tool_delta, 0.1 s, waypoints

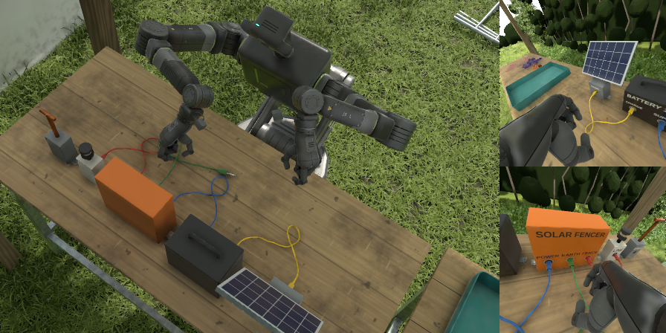R -140 1407 856, 17 94 -29, -95 8 -30, 16, tips 17 25 106, 17 68 108, 6 44 74, -10 40 66, -22 39 59. L 188 1279 736, -33 93 -16, -44 0 90, 15, tips 17 -26 106, 17 -68 108, 7 -43 74, -10 -40 66, -22 -39 60. Base. Camera 1527, 5 86 51, 100 -6 0

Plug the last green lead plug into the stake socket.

R489457511514500447501t500500500i500500500m500500500r500501499l501500500 L500500500500500500501t499501500i500500500m500499499r500500499l500501499 B500500500
